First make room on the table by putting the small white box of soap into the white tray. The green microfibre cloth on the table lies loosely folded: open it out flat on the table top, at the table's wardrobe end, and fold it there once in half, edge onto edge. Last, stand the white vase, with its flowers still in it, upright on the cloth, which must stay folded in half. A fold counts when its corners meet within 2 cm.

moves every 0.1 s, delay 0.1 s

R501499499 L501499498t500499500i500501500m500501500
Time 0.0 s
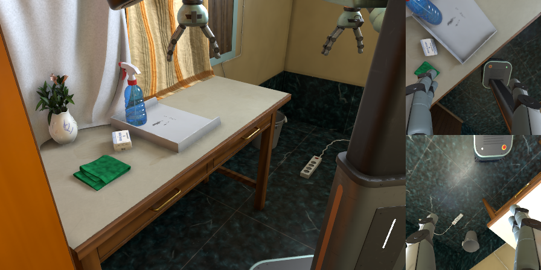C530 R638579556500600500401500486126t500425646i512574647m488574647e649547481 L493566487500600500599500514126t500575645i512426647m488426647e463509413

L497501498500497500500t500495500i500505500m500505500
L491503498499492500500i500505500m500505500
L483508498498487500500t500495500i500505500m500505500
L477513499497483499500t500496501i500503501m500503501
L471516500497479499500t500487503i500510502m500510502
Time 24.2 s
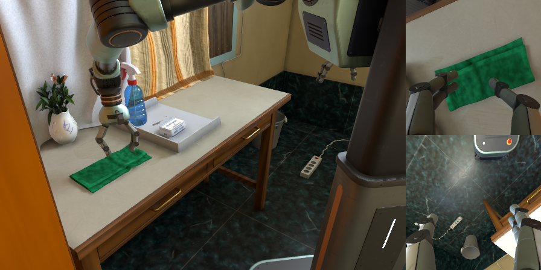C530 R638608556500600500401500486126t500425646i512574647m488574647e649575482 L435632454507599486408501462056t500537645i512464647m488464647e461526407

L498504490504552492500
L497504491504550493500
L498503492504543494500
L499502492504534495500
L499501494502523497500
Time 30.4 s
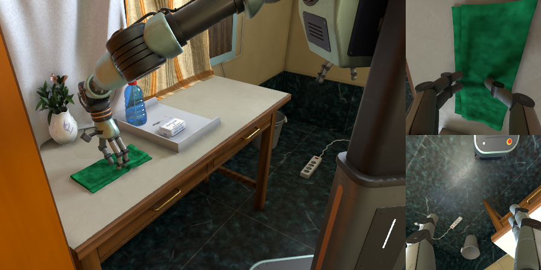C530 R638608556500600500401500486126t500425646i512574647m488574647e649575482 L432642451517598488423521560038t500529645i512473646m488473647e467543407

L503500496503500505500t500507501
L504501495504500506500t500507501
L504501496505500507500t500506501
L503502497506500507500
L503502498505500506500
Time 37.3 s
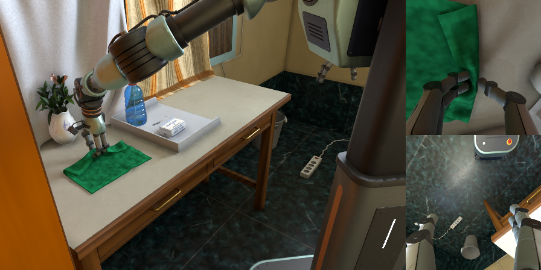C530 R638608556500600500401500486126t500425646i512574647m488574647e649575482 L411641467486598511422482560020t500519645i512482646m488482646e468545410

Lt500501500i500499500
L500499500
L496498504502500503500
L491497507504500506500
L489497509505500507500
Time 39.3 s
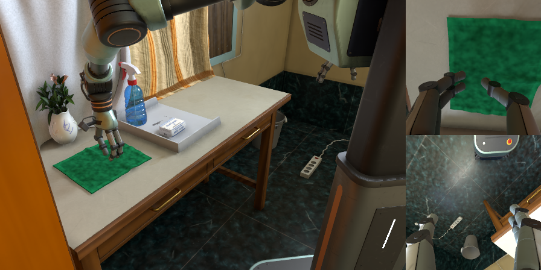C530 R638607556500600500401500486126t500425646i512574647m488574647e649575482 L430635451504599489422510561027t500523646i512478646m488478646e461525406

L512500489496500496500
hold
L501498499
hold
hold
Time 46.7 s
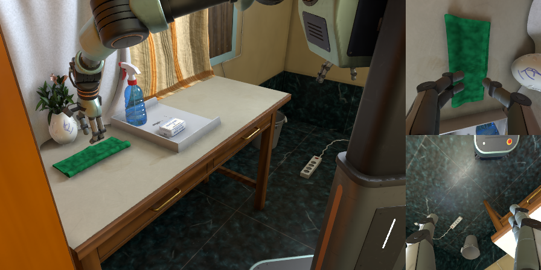C530 R638608556500600500401500486126t500425646i512574647m488574647e649575482 L409627468484598511424480562032t500525645i512476646m488476646e461527408

hold
hold
L503498497500496501500t500509500i500491500m500491500
L505497496499491502500t500518500i500483500m500483500
L504497498499485504500t500524500i500477500m500476500
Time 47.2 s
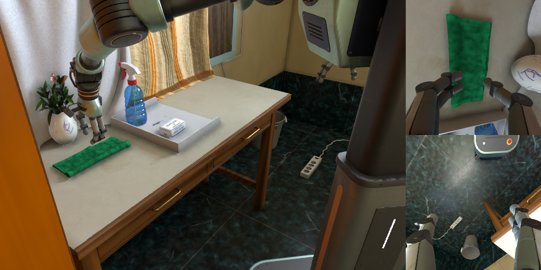C530 R638608556500600500401500486126t500425646i512574647m488574647e649575482 L409627468483598511422480559041t500529645i512471647m488472647e461526408

L503498500501481505500t500526500i500474500m500473500
L501498502503478506500t500528500i500474500m500473500
L500497502504477507500t500518500i500481499m500481499
L500497504505476508500t500510499i500489499m500490499
L500497505507476509500
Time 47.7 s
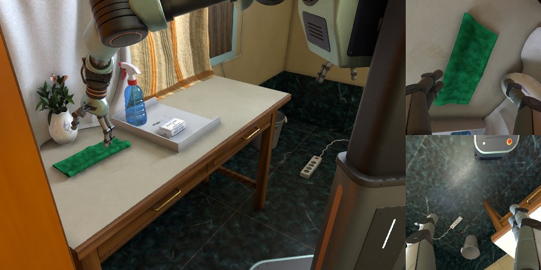C530 R638608556500600500401500486126t500425646i512574647m488574647e649575482 L409626468470595505408470526113t500566646i512436647m488435647e461526408

L499496506509477510500t500502500
L499495506510478511500t500501500
L498494508513478511500
L497494509515479511500
L496493510517480511500
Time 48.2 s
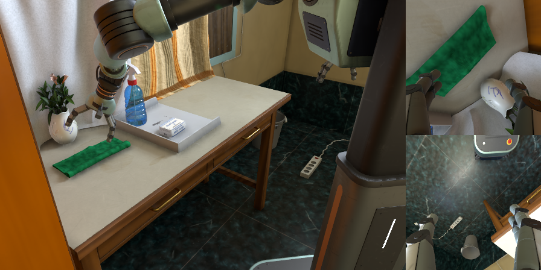C530 R638608556500600500401500486126t500425646i512574647m488574647e649575482 L407624473450587505414452480118t500568645i512433646m488434646e463532407

L495492511520481512500
L495491511522482511500
L495491511523483510500
L495491510524484509500
L496491510526484509500
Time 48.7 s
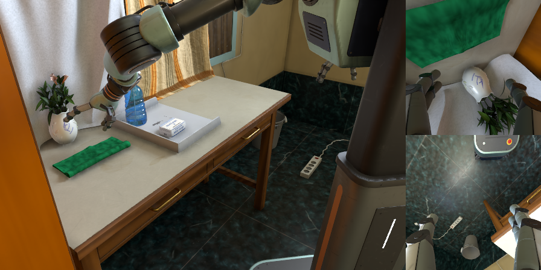C530 R638607556500600500401500486126t500425646i512574647m488574647e649575482 L404620479431571515438454437118t500568645i512433646m488434646e466539405

L496490510526485508500
L495490510527486508500
L492489509527487507500
L492490508526489506500
L492491507520492505500
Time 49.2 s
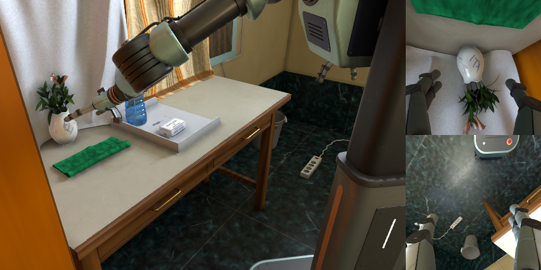C530 R638608556500600500401500486126t500425646i512574647m488574647e649575482 L400615485417551524464485408118t500568645i512433646m488434646e471548404

L493493505514494504500
L496495503508496502500
hold
hold
hold
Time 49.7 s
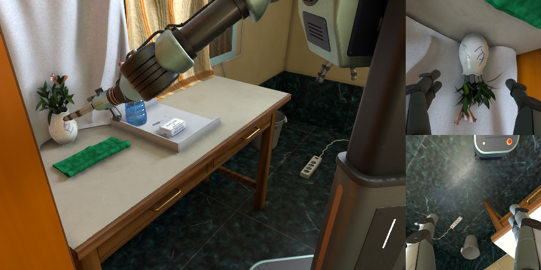C530 R638608556500600500401500486126t500425646i512574647m488574647e649575482 L397613487413543526471500404118t500568645i512433646m488434646e474553406

R501502499 L501500499
R501508499e500509501 L500507499e500510500
R501516499e500518501 L501516499e500518500
R501521499e500522501 L501520499e500522500
R501519500e500520501 L501518499e500521500
R501515499e500516501 L501513499e500516500
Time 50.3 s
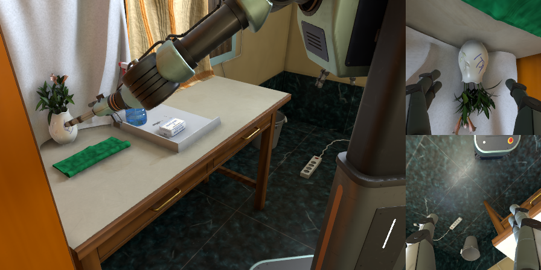C530 R638614556500600500401500486126t500425646i512574647m488574647e649581481 L397620487413543526471500404118t500568645i512433646m488434646e474559406

Re500508501 L501506499
hold
hold
hold
hold
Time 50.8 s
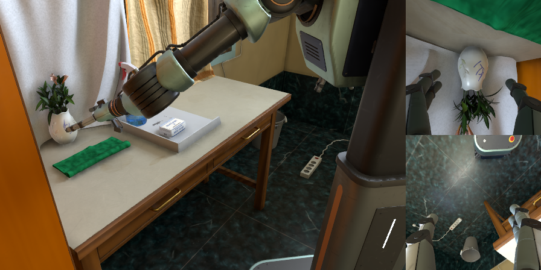C530 R638618556500600500401500486126t500425646i512574647m488574647e649585482 L397624487413543526471500404118t500568645i512433646m488434646e474563405

L491503502
L480508506
L474511508
L472512509
L470513510
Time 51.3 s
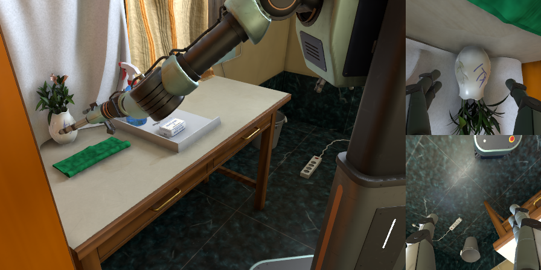C530 R638618556500600500401500486126t500425646i512574647m488574647e649585481 L388628490413543526471500404118t500568645i512433646m488434646e476568412

L472512509501500501500
L476510507
L482508506
L490504503
hold
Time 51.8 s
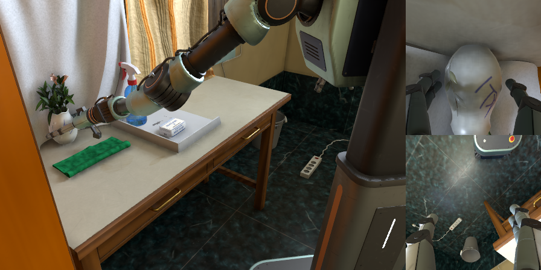C530 R638618556500600500401500486126t500425646i512574647m488574647e649585481 L375634495413542526471500404118t500568645i512433646m488434646e479571433

L501498498500500500500
hold
hold
R501500500 Lt500495500i500505500m500505500
Lt500494500
Li500505500m500505500
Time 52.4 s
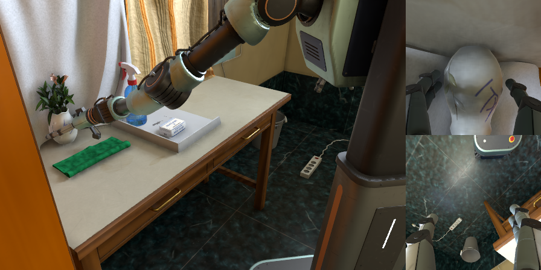C530 R638618556500600500401500486126t500425646i512574647m488574647e649585481 L374634495413542526471500404115t500567645i512434647m488435646e479571435

Lt500497500i500505500m500505500
Li500505500m500505500
Lt500498500i500505500m500505500
Lt500497500i500505500m500505500
Lt500496500i500505500m500506500
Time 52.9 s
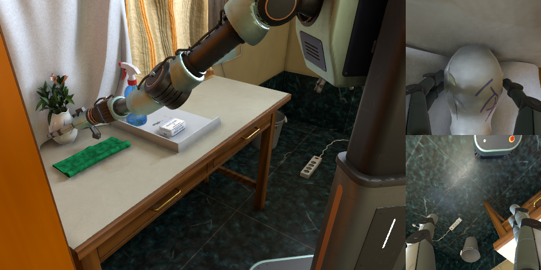C530 R638618556500600500401500486126t500425646i512574647m488574647e649585481 L374634495413542526471500404101t500561646i512443647m488443646e479571435

Lt500496500i500505500m500506500
Lt500496500i500505500m500506500
Lt500496500i500501500m500506500
Lt500496500m500506500
Lt500500501i500502500m500501500
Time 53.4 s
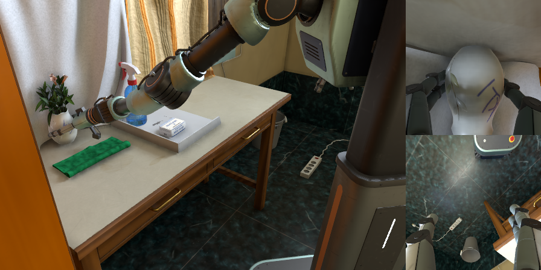C530 R638618556500600500401500486126t500425646i512574647m488574647e649585481 L374634495413542526471500404089t500556645i512448646m488451646e479571435

Lt500489500i500510500m500509500
Lt500478500i500518500m500517500
Lt500470497i500523499m500524498
Li500523499
Lt500469496i500525498m500525497
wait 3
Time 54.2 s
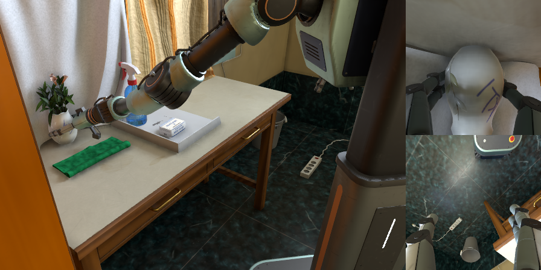C530 R638618556500600500401500486126t500425646i512574647m488574647e649585481 L374634495413542526471500404084t500552645i512450646m488453646e479571435

L503489497
L507480494
L513476490
L520478485
L527485481
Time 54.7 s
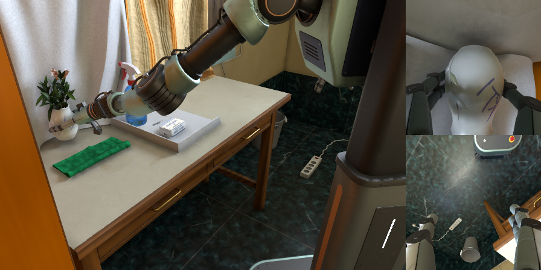C530 R638618556500600500401500486126t500425646i512574647m488574647e649585481 L378628492413542526471500404084t500552645i512450646m488453646e477570424

L532491478500499500500
L533496476
L533497476
L534498475500499501500
L534498475
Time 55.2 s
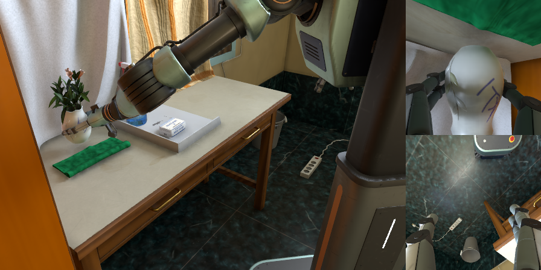C530 R638618556500600500401500486126t500425646i512574647m488574647e649585482 L395625480413542525472500404084t500552645i512450646m488453646e472560403

L531501476500499500500
L526505480
L517510487501499500500
L509514492
L503512497
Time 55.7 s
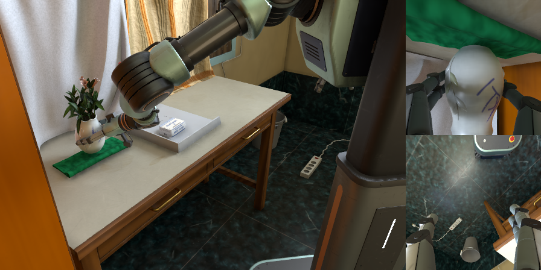C530 R638618556500600500401500486126t500425646i512574647m488574647e649585482 L408629470413542524474501403084t500552645i512450646m488453646e472555395

L502509498
L502504499
L501500499
hold
hold
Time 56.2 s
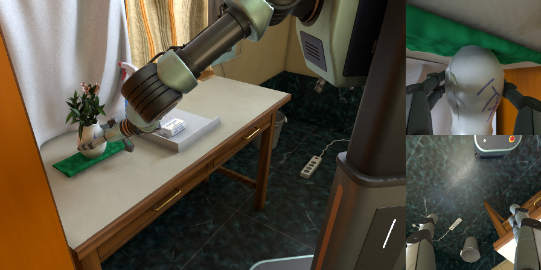C530 R638618556500600500401500486126t500425646i512574647m488574647e649585482 L408633470413542524474501403084t500552645i512450646m488453646e476560394

Lt500477499i500519499m500519499
Lt500492500i500507500m500507500
Lt500501500i500499500m500499500
Lt500502500i500498500m500498500
Lt500503500i500497500m500497500
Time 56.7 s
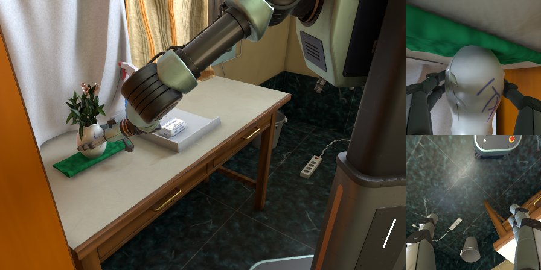C530 R638618556500600500401500486126t500425646i512574647m488574647e649585482 L408633470413542524474501403088t500555645i512449646m488451646e476560394

Lt500503500i500496500m500496500
Lt500510500i500489500m500487500
Lt500508500i500492500m500489500
Lt500504500i500495500m500493500
hold
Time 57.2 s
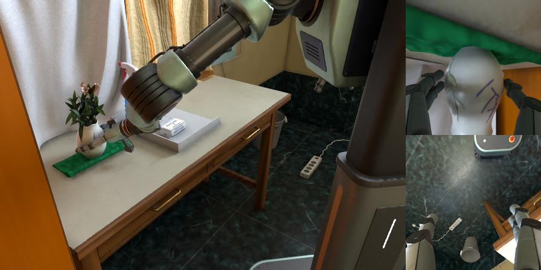C530 R638618556500600500401500486126t500425646i512574647m488574647e649585482 L408633470413542524474501403107t500564645i512439647m488439647e476560394

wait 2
L503498499
L512493497
L522486493
L532480490
L537478489
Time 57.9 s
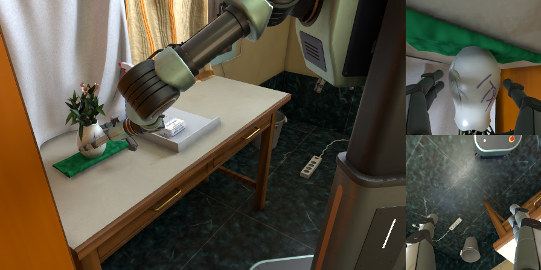C530 R638618556500600500401500486126t500425646i512574647m488574647e649585482 L413630469413542524474501403108t500563645i512438647m488438647e474557392

L539477489
L536478489
L531481491
L524486493
L513491496
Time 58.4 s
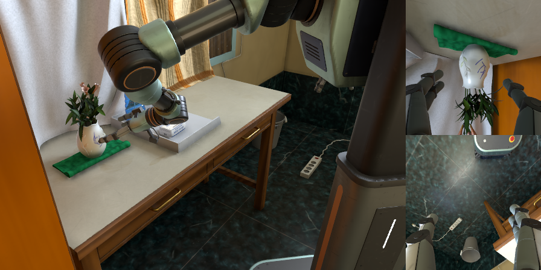C530 R638618556500600500401500486126t500425646i512574647m488574647e649585482 L431620464413542524474501404108t500563645i512438647m488438647e467541393

L504496498
hold
hold
hold
hold
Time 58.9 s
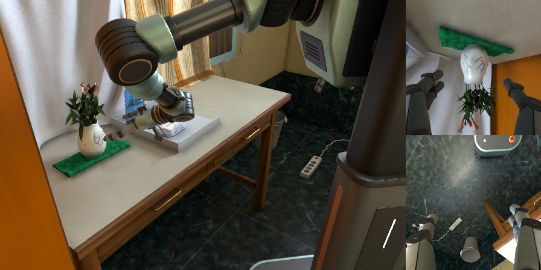C530 R638618556500600500401500486126t500425646i512574647m488574647e649585482 L434618463413542524474501403108t500563645i512438647m488438647e466540394

hold
hold
hold
hold
hold
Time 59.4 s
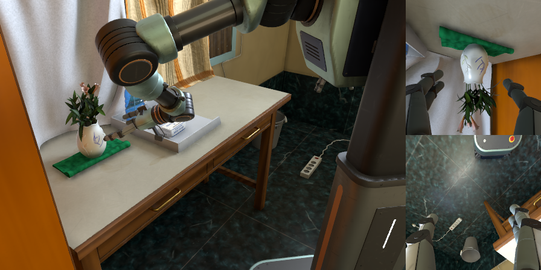C530 R638618556500600500401500486126t500425646i512574647m488574647e649585482 L434618463413542524474500403108t500563645i512438647m488438647e466540394

hold
hold
hold
hold
hold
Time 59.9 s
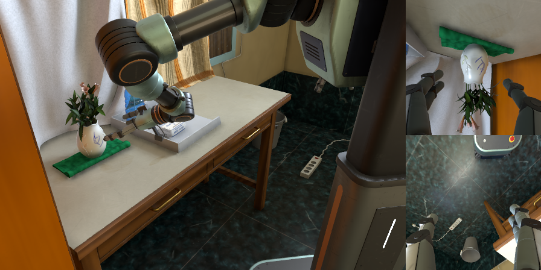C530 R638618556500600500401500486126t500425646i512574647m488574647e649585482 L434618463413542524474500403108t500563645i512438647m488438647e466540394

done
